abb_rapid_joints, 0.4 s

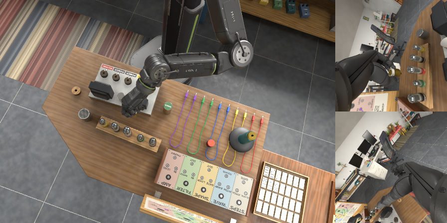R joints 41 48 -13 110 78 -65 88, 563 -188 1291, 15 96 -24, 91 -23 -35, 81, tips 13 -10 103, 18 89 104, 3 90 105, -11 90 102, -24 88 86. L joints 6 54 -10 118 28 -64 6, 513 365 1044, 23 37 -90, -94 32 -11, 17, tips 13 -23 104, 19 -53 106, 5 -52 105, -8 -36 47, -18 -35 42. Torso joints 858. Base. Camera 600 570 1821, -23 -16 -96, -75 66 7
T_ROB_R: MoveAbsJ [40.7,47.5,-13.3,109.6,77.8,-65.3,88.4], vmax, fine, tool0;
T_ROB_R: g_MoveTo 80.6;
T_ROB_R: Set_thumb [12.5,-10.4,103.3];
T_ROB_R: Set_index [17.8,89.0,104.3];
T_ROB_R: Set_middle [3.3,89.6,105.3];
T_ROB_R: Set_ring [-10.6,89.9,102.2];
T_ROB_R: Set_little [-23.6,87.9,85.8];
T_ROB_L: MoveAbsJ [6.2,54.5,-9.6,117.5,27.5,-64.0,5.8], vmax, fine, tool0;
T_ROB_L: g_MoveTo 17.1;
T_ROB_L: Set_thumb [12.6,-22.6,104.5];
T_ROB_L: Set_index [19.5,-53.0,105.5];
T_ROB_L: Set_middle [5.2,-51.6,104.6];
T_ROB_L: Set_ring [-8.1,-35.7,46.9];
T_ROB_L: Set_little [-18.4,-35.2,42.3];
Set_torso [858.2];
Set_base [0.0,0.0,0.0];

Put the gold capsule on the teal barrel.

T_ROB_R: MoveAbsJ [40.7,47.5,-13.4,109.5,77.7,-65.3,88.4], vmax, fine, tool0;
T_ROB_L: MoveAbsJ [-26.2,63.1,21.5,118.2,39.7,-52.1,1.3], vmax, fine, tool0;
T_ROB_L: g_MoveTo 2.2;
T_ROB_L: Set_thumb [13.6,-36.3,101.2];
T_ROB_L: Set_index [18.5,-44.6,103.0];
T_ROB_L: Set_middle [5.0,-46.5,102.6];
T_ROB_L: Set_ring [-8.2,-35.9,46.8];
T_ROB_L: Set_little [-18.0,-34.7,42.6];
Set_base [-0.1,0.0,0.0];
